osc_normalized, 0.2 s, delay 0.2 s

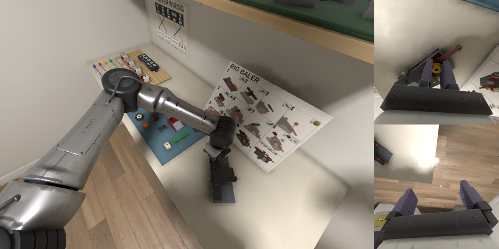R 317 -317 318, 0 0 -100, 0 -100 0, 94. L 486 80 63, 0 0 -100, 96 -29 0, 19. Base. Head 34 54. Camera 221 41 604, 49 33 -81, 55 -83 0

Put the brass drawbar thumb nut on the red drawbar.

[0.000, 0.000, 0.000, 0.000, 0.000, 0.000, -1.00, -0.001, 0.003, -0.003, 0.000, 0.000, -0.613, 0.99, 0.000, 0.000, 0.000, 0.000, 0.000]
